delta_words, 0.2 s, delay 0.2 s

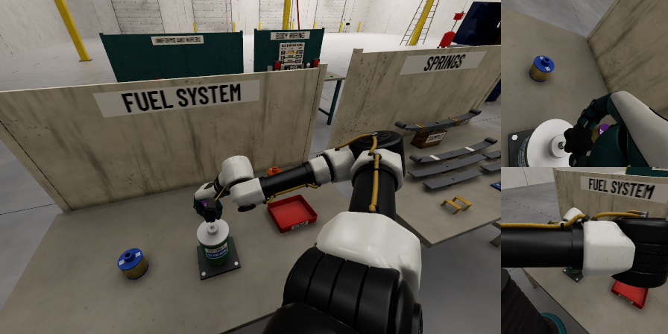R -134 510 425, 1 100 0, -91 1 40, 38, tips 14 19 124, 23 72 125, 6 71 125, -10 43 56, -22 41 51. Base. Camera 806, 0 60 80, 100 0 0

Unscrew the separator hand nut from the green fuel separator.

R right 12 down 3 away 29 tipaway 2 tipright 2 close 15t503530492i498483496m500485495r500500500l500500500 B500500500
